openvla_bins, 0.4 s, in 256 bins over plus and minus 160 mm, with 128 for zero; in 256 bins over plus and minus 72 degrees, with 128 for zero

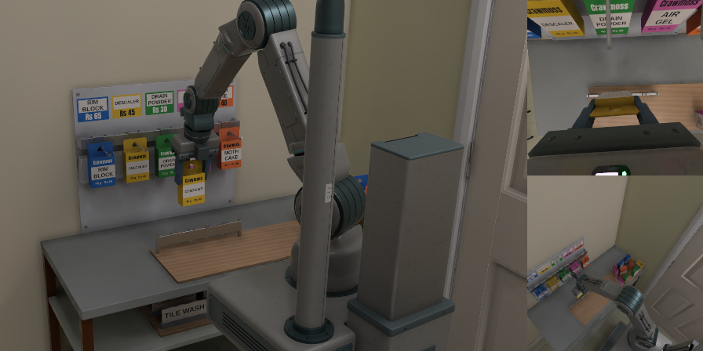R -186 3 1759, -17 83 53, 84 -16 51, 63. Base. Camera 818, 3 -94 -34

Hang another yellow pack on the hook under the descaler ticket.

64 103 121 128 131 129 140 128 128 128
